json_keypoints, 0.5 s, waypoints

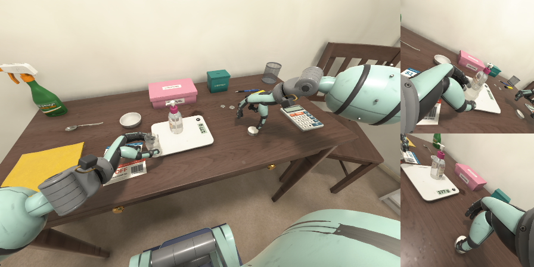R 487 -322 67, 0 8 -100, 90 44 3, 68, tips 15 5 124, 24 88 126, 6 88 125, -10 40 66. L 449 35 83, 16 -89 -43, -98 -18 1, 34, tips 16 -20 124, 24 -69 125, 6 -70 125, -10 -43 56. Camera 124 -23 448, 66 -19 -72, -28 -96 0
{"right": {"points": [487.0, -331.5, 186.4, 447.4, -341.4, 65.3, 526.0, -302.9, 68.1], "thumb": [15.0, 5.5, 124.5], "index": [23.7, 87.8, 125.7], "middle": [6.0, 88.3, 125.2], "ring": [-10.1, 40.3, 66.1]}, "left": {"points": [429.4, 141.7, 134.6, 422.2, 30.0, 83.6, 475.6, 39.9, 83.3], "thumb": [16.0, -20.4, 124.4], "index": [23.6, -69.2, 125.3], "middle": [6.2, -70.1, 125.2], "ring": [-10.1, -43.3, 56.1]}}

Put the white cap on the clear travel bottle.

{"right": {"points": [480.5, -352.6, 161.9, 442.0, -374.4, 42.1, 517.3, -330.1, 41.7], "thumb": [14.9, 6.1, 124.7], "index": [23.7, 87.1, 125.6], "middle": [5.8, 88.2, 125.2], "ring": [-10.1, 40.4, 65.6]}, "left": {"points": [430.7, 141.4, 135.4, 429.8, 31.0, 84.2, 468.9, 38.0, 84.0], "thumb": [17.8, -40.1, 119.5], "index": [22.3, -59.1, 123.5], "middle": [6.1, -60.2, 122.3], "ring": [-10.1, -43.4, 56.1]}}
